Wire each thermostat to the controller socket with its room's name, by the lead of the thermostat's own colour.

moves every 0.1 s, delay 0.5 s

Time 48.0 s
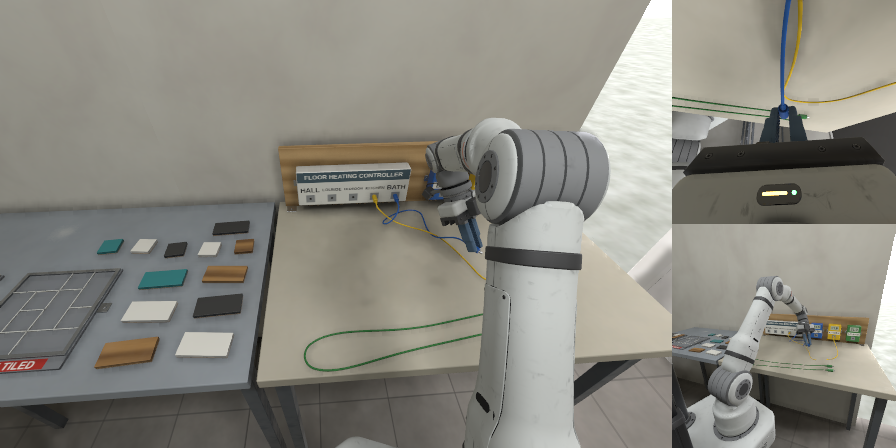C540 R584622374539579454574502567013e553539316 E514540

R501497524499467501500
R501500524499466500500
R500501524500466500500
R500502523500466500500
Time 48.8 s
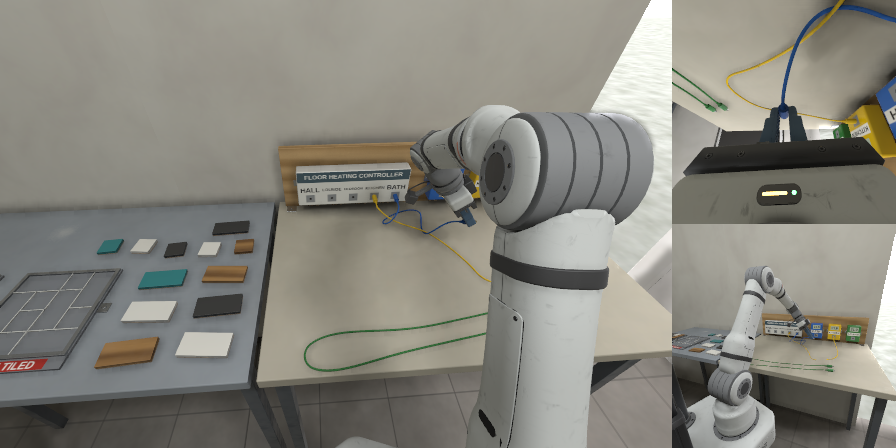C540 R585617392558581504485505599013e547531305 E514540

R499506522500467499500
R499506521501469499500
R499506519501472499500
R499505517501475499500
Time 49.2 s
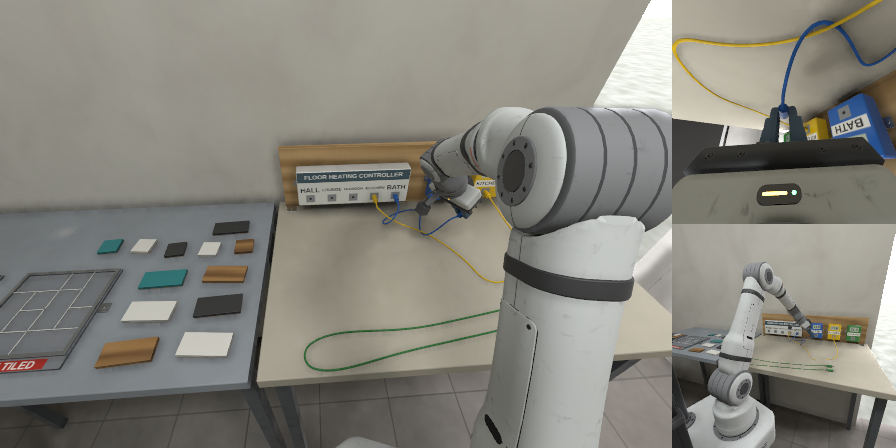C540 R585619402550581531440506580013e549529301 E514540

R499505516501478499500
R500505516501480499500
R499506517500481499500
R499507518500482499500
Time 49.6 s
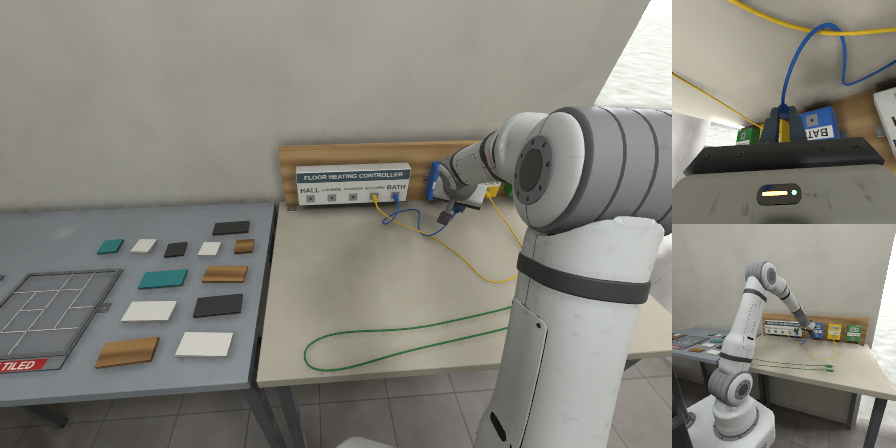C540 R584621411532580551411507545013e552529301 E514540

R498507518501483499500
R499506516501487500500
R498504513501490500500
R498502508
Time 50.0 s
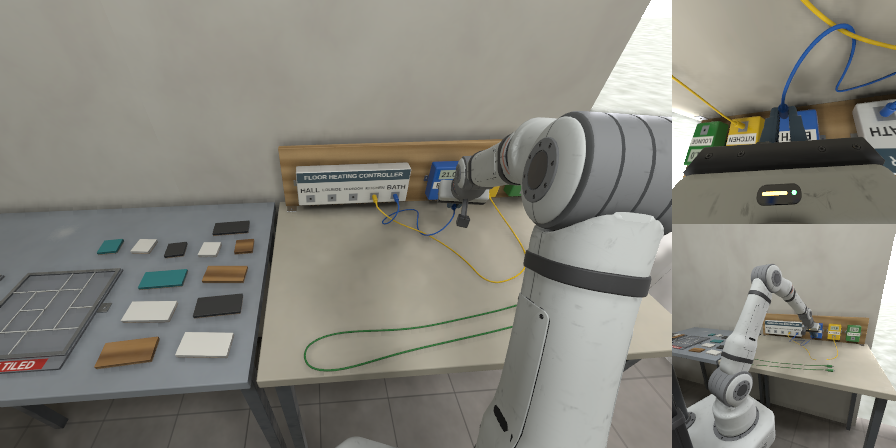C540 R584624418516579559402508516013e557531303 E514540

hold
hold
hold
R501499504
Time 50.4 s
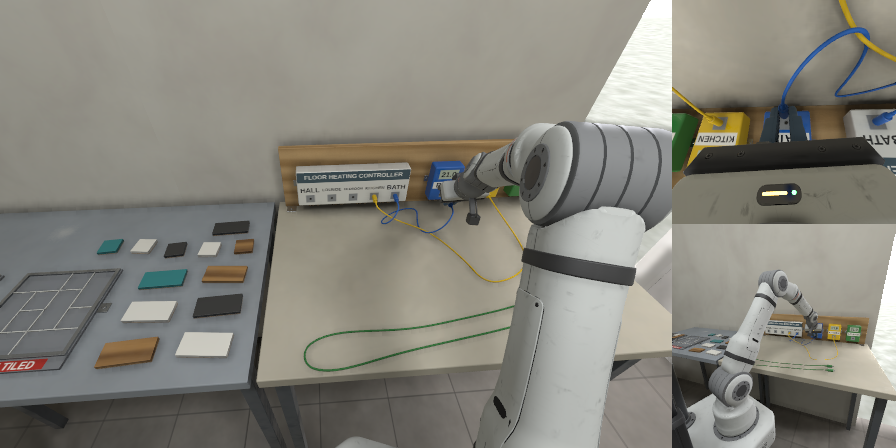C540 R584626425503579562400508495013e560535309 E514540

R501498508500499500500
R501499509
R500499507
R500499506
R499499507
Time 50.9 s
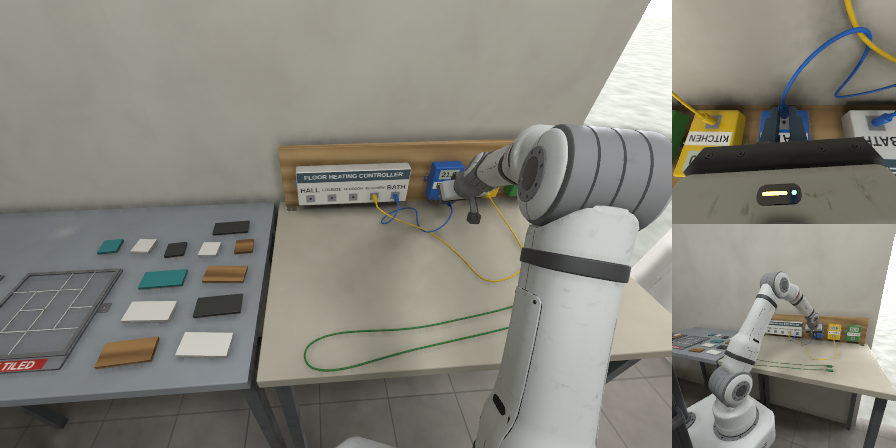C540 R583627427502578562401508492013e561536311 E514540

R499500507
R499499507
R500499508
R500500509
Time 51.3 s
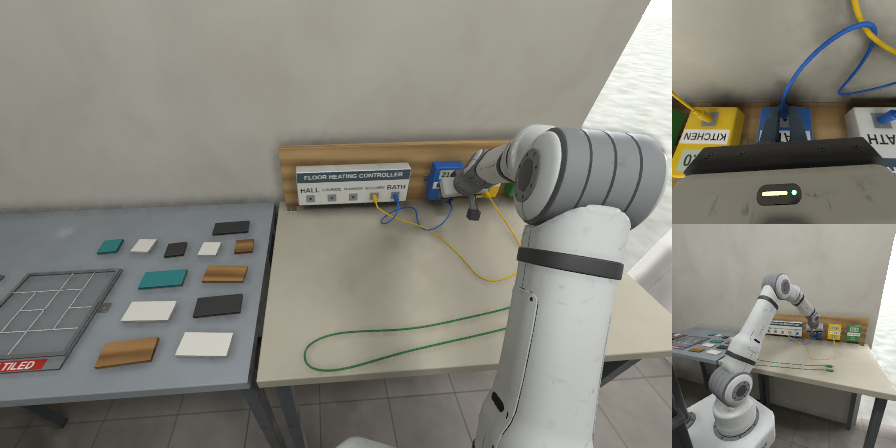C540 R584626430501578562401508491013e562538313 E514540

R499500509
R499500508
hold
hold
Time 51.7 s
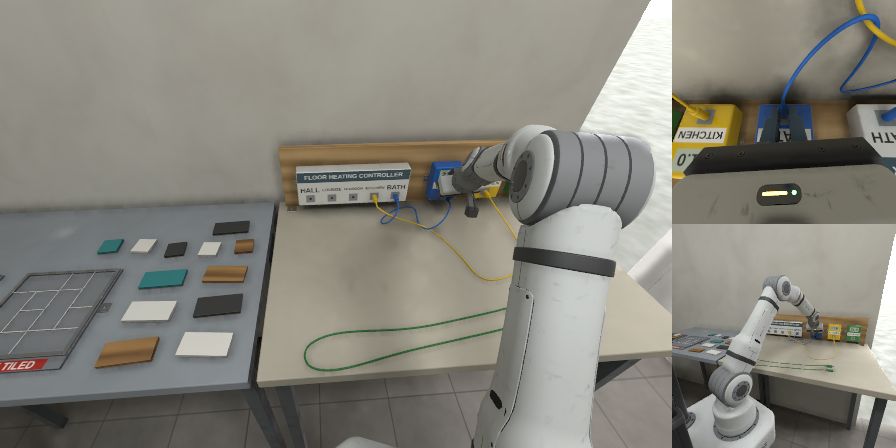C540 R584626433501579562401508491013e562539315 E514540

R500500503
R500500500
R500500499
R500500498
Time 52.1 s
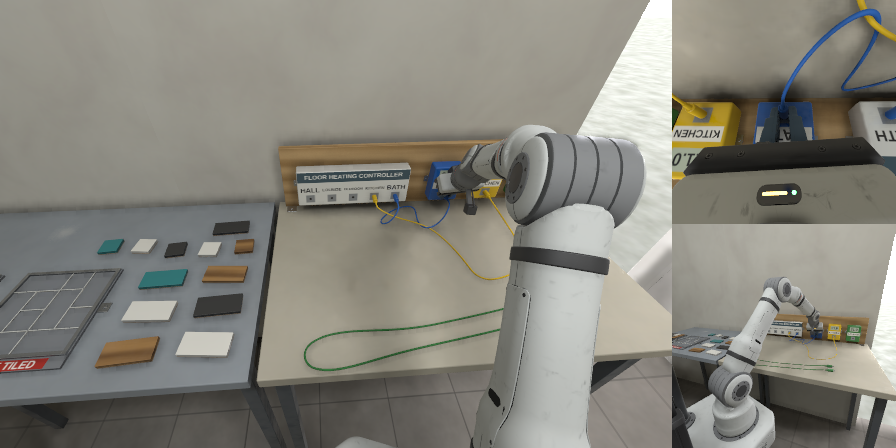C540 R583626434501579561401508491013e562541317 E514540

hold
hold
hold
R500500498499500500516
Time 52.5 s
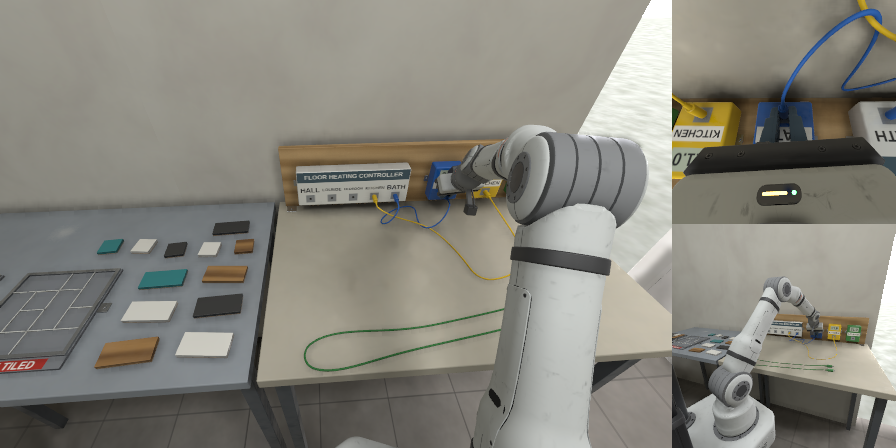C540 R583626434501578562401508491013e562540316 E514540

hold
hold
hold
R500497497500501500500
R501493492500502500500
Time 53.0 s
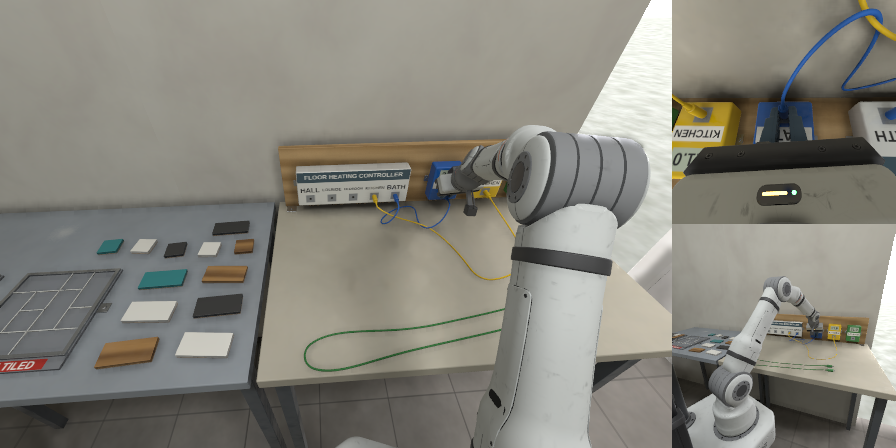C540 R583626434501578562401508492013e562540315 E514540

R502488482500506500500
R504482471499511501500
R505478461499515501500
R508478454498519501500
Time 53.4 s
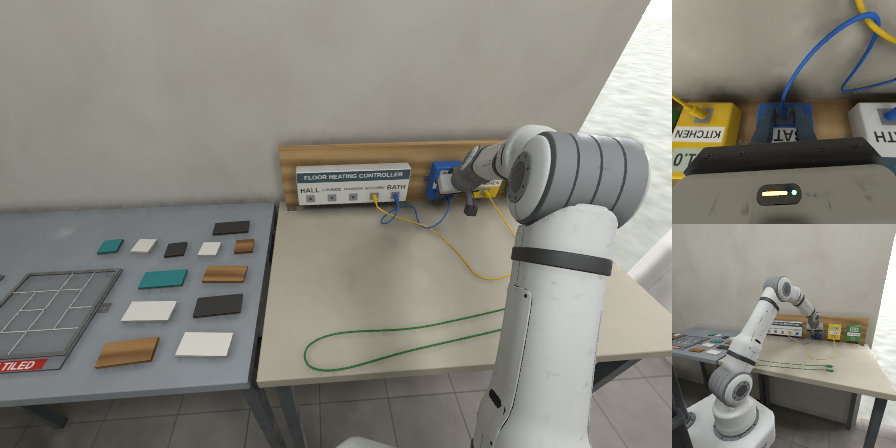C540 R583626433501579562401508492029e562540315 E514540

R510481451498522502500
R512484449498524502500
R514488445498526502500
R516491442498527502500
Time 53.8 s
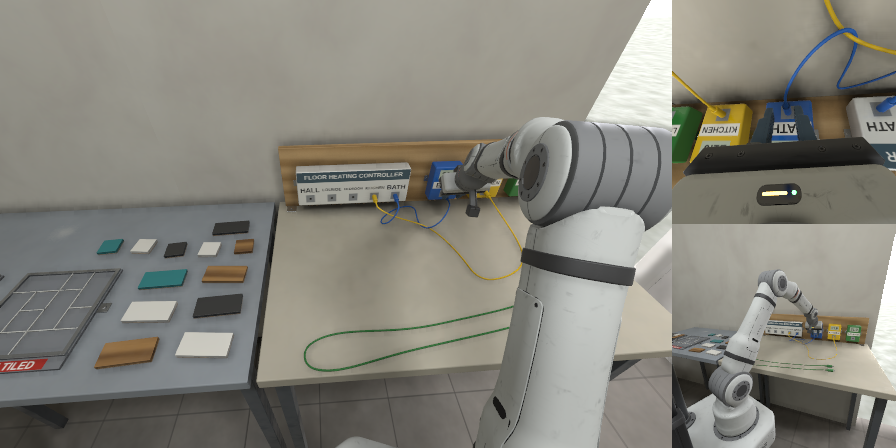C540 R585620424508579561400507503029e560535309 E514540

R519495440499528502500
R521498439500529501500
R522503439501529501500
R523508439501529500500
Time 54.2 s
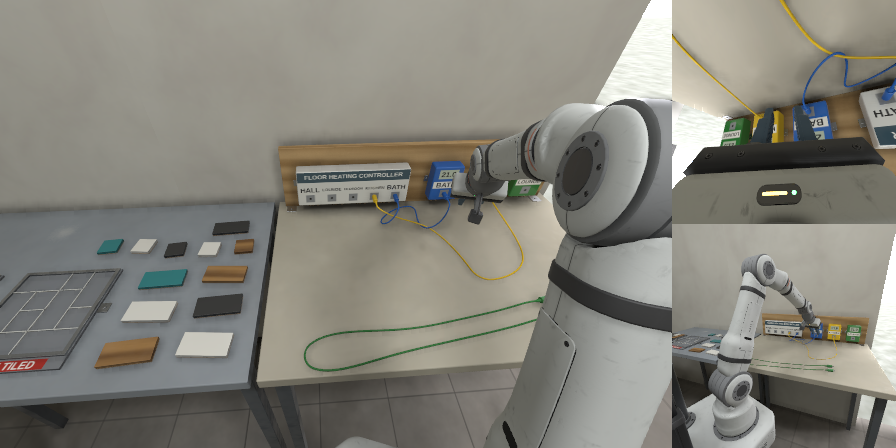C540 R589613404524581554406505534029e555525293 E514540

R524515442501529499500
R525522446502528499500
R524527454502525499500
R521530464501521499500
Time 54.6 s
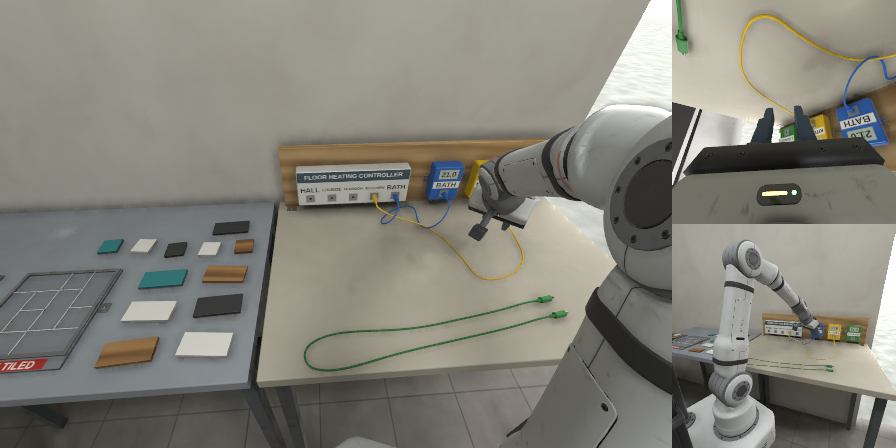C540 R597611379541581541427503568029e552519277 E514540

R515527476500515499500
R510521486500509500500
R506512493500504500500
R502506498
